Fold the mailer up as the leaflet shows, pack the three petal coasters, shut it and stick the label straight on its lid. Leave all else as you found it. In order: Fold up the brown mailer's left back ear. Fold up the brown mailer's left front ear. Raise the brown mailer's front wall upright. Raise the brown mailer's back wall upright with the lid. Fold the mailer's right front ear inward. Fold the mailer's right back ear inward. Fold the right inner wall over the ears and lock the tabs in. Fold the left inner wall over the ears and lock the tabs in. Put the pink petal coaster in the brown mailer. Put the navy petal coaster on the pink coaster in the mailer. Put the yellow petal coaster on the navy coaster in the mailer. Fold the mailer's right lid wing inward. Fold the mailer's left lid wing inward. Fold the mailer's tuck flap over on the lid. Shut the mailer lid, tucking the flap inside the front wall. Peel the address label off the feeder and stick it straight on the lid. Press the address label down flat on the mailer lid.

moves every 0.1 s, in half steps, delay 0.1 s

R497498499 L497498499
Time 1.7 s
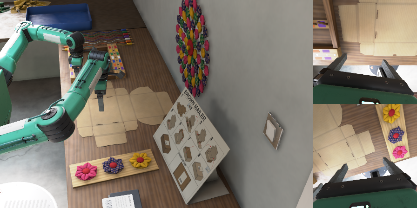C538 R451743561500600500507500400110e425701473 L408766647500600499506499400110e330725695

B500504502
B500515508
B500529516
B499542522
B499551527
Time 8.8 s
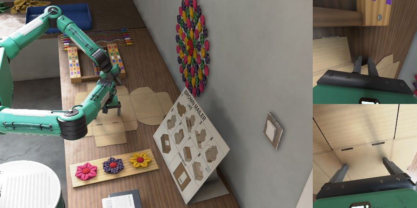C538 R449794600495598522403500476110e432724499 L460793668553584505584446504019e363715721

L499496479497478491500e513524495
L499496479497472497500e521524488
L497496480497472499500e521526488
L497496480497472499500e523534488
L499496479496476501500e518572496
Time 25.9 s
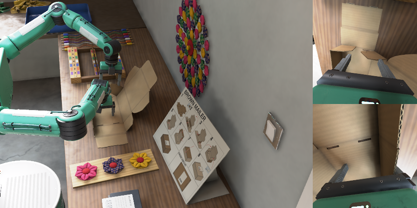C538 R442794601493597522402498478109e432723499 L446774642488599492597513522084e379698698

L459512491499500504500
L459516491500500500500
L461520492499500498500
L466522493501500496500
L480524496502500489500e487490506
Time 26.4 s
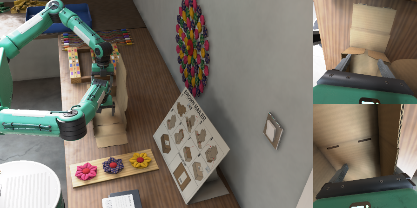C538 R442794601493597522402498478109e432723499 L436777640492599493597509522083e375697703

L494524500504500482500
L496520499502500489500
L496520499
hold
hold
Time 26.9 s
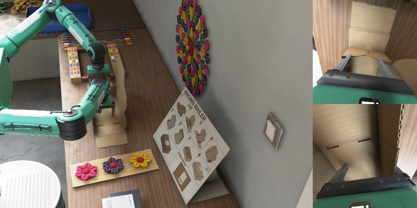C538 R442794601493597522402498478109e432723499 L435777640501600495598500522082e372694704

R500510470489496506500e498494494
R505484441486490496500e489470474
R507464428490480495500
R506454430496468493500
R508460436498458494500
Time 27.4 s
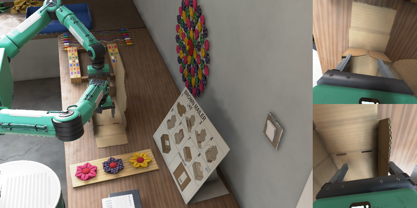C538 R443788587498599515407503463110e428718489 L435777640501600495598500522082e372694704

R508468442499454496500
R509480463501454496500
R514488487502454493500
R520494510502456495500
R524498526505462496500e510502524
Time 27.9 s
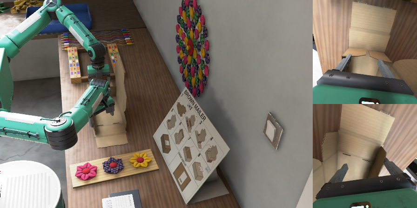C538 R447783579496599515431508428110e426719483 L435777640501600495598500522082e372693704

R522496535509464495500e512504528
R518494540511466494500
R512494547516470497500
R505492551518474498500
R494492557522486501500
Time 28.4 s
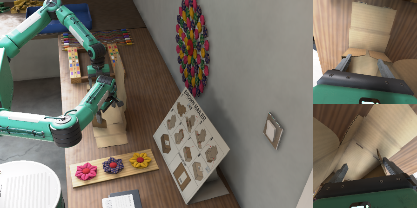C538 R451781591493597525457520412110e429722489 L435777640501600495598500522082e372693704

R483492563523500505500
R466494554515508506500
R453496541508510504500e505498515
R466500524503508503500e503492514
R491498510
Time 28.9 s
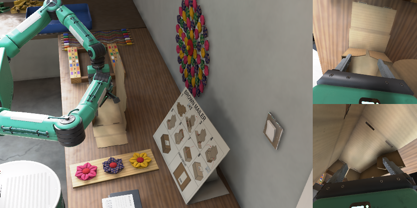C538 R443780603491593536452528417110e430723493 L435777640501600495598500522083e372693704

R509478501500500500500
R520456502502496499500
R522450503502496499500
R522454501499496498500
R513470502
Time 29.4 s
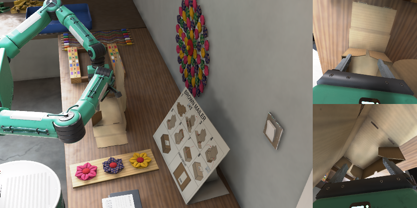C538 R447770604491593537455529416110e430720494 L435777640501600495598500522082e372694704

R504490501
hold
hold
hold
hold
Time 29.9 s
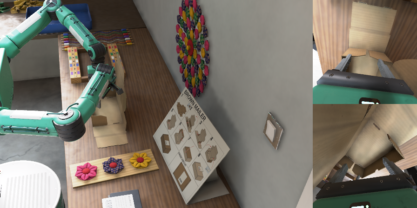C538 R448768604491593536455529415110e430719495 L435777640501600495598500522082e372694704

R500502500
hold
R500502500
hold
hold
R517498450501496489460
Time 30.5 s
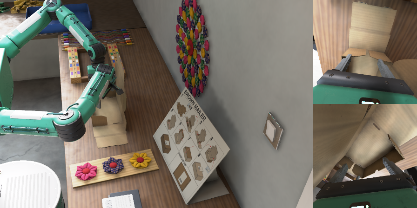C538 R448769604491593536455529415110e430720495 L435777640501600495598500522082e372694704

R532496400502492476460e468498407
R538496381503492472460e457500392
R542500388504492473473e453508400
R556512405508492474500
R570526421513492477500
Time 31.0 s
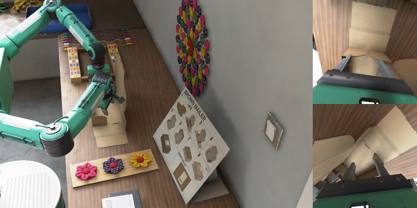C538 R458769578509591540468540414060e419722468 L435777639501600495598500522083e372693704

R582542438518494479500
R583552457519496481500
R563566491511498488500e502536499
R532570521504500494500
R486546528
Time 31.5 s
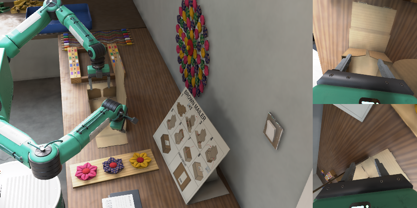C538 R477783567521583552480556419060e416733462 L435777639501600495598500522082e372694704

R447516518497502499500 L498522501500500500500
R432498511490504497500
R431494515486506496500
R441494531482506498500
R452494546480506496500e533468552
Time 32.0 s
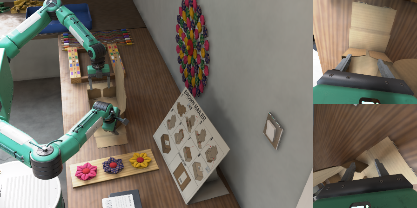C538 R463787572525586545478550417060e417731463 L435777639501600495598500522082e372694704

R471494558484506497500
R488498565489504498500
R512500566
R524502559498500501500
R519502536
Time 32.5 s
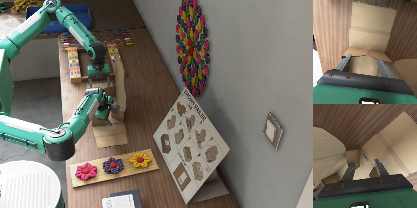C538 R461786590529590534475541412060e426727481 L435777639501600495598500522082e372694703

R505494513
R486464496
R470434487500502500500e489464480
R468428473499508504500e485460474
R476442460499518509500e482468472
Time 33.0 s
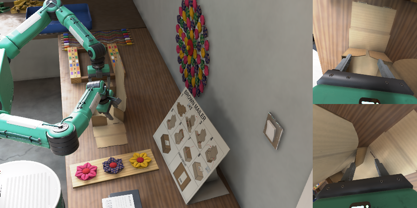C538 R458776589529590534474541413060e425721479 L435777639501600495598500522083e372693704

R490464440496532518500e480480467
R499478422496542527500e476488462
R502492413495548529500e475494458
R505502410493550528500
R506520411490550527500
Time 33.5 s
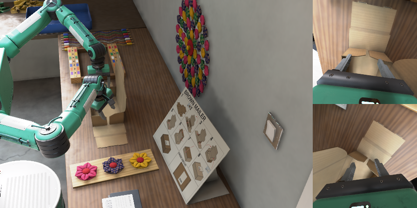C538 R456769567518596520433527431060e418717468 L435777639501600495598500522082e372693704

R502540413489548525500
R501560415486544522500
R501570417485540518500e485518475
R500572426484536516500
R498566439487530513500
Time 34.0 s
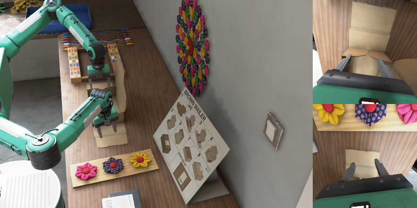C538 R457783546505600505409506460060e413723460 L435777639501600495598500522082e372693704

R499552466492518507500
R501536491
R499528504
R498524505
R499516503
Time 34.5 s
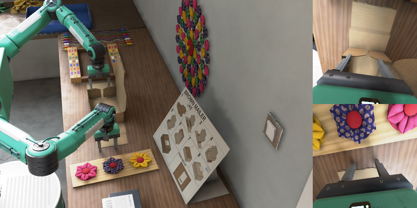C538 R456795540500600500405500470060e413727459 L435777639501600495598500522082e372693704

hold
hold
R496506514500494500500
R494502525501490497500
R493496523506492487500e497496497
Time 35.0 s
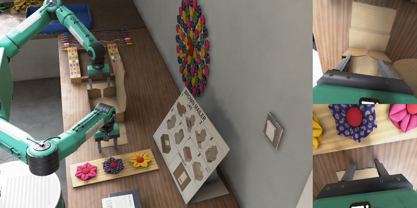C538 R456795541501600500406500467060e414727460 L435777639501600495598500522082e372693703

R496492514511498475500e482494479
R496490514512502468500
R497490516513506470500
R496490518509514478500
R494490519508520487500
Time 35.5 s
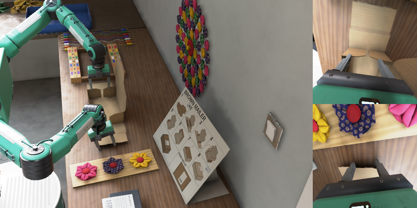C538 R456793543525597506407525473061e410726455 L435777639501600495598500522082e372693704

R497490516515518501500 L497522503
R497492516526514514500
R498494513531510521500
R495494516531504521500
R494494519529500522500
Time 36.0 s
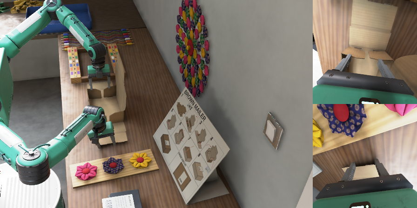C538 R455792545512596524402516487060e406729451 L435777639500600495598501522083e372693704

R494494521529496522500
R494494519531492521500
R494490521530490519500e494512494
R495488523529486516500
R494482525525482511500
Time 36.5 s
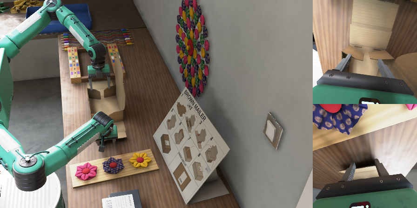C538 R454790548493589546402503480060e404733448 L435777639500600495598501522083e372694704

R494476525517480501500
R492470526508476493500
R494470525504472486500
R496474525502470482500
R496480520502470482500
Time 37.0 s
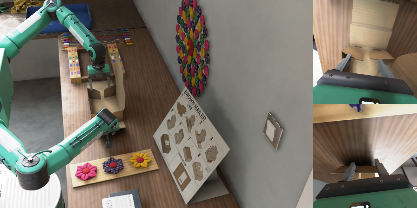C538 R453783554488585550410512458060e407733451 L435777639500600495598501522083e372694704

R498486518504468482500
R497488516504468482500
R497488516503472484500
R496494512501482489500
hold
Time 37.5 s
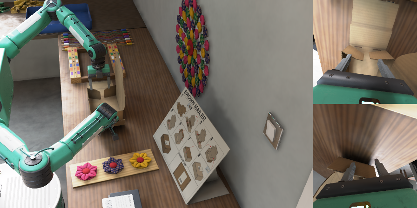C538 R453780557488586550426526438061e408733452 L435777639500600495598501521083e372694704

hold
R496494514501478489500e510492511
R496486527503458478500
R495484534504452473500
R494490538504452473500
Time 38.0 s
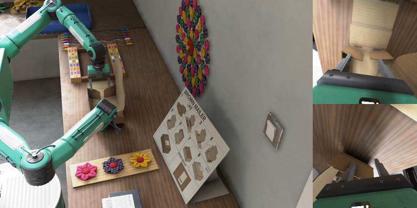C538 R453776561489586550446537424060e410732455 L435777639500600495598501521083e372694704

R495492542504450475500
R500488542504452475500
R498488545505454473500
R498492549505454473500e528500539
R497496554505458477500e530496545
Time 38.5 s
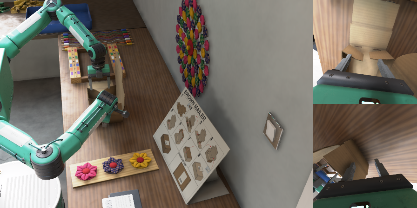C538 R452774574488586549500549413060e417733464 L435777639501600495598501521083e372693704

R497502558504464480500
R493510561503474484500
R490514563501484491500
R488516557492492494500
R489516548483498493500
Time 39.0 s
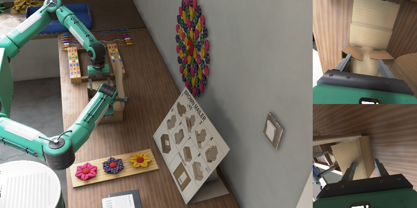C538 R451777588489588546521547414060e425733476 L435777639500600495598501521083e372694704

R491516530475500494500
R496514512466500495500e521464556
R499512503463502491500e519456561
R500512500465502491500
R502514499467500490500
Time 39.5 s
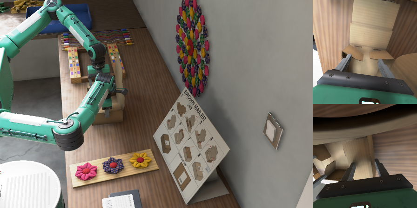C538 R450780592496598519523519405060e430724492 L435777639501600495598501522083e372694704

R504516499470500487500
R506518498479502482500
R509520497490502476500
R515522495500500470500
R519522494505500466500
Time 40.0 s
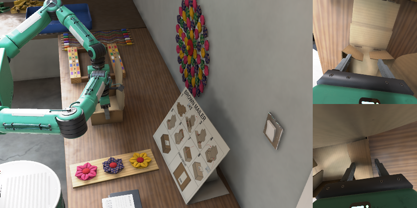C538 R452785591515599504524500403061e431720498 L435777639501600495598501522083e372694704

R519520494507500466500
R517516494509500465500e495502480
R518514496509500465500e497502484
R518512496508500468500e498504494
R510508499504500480500
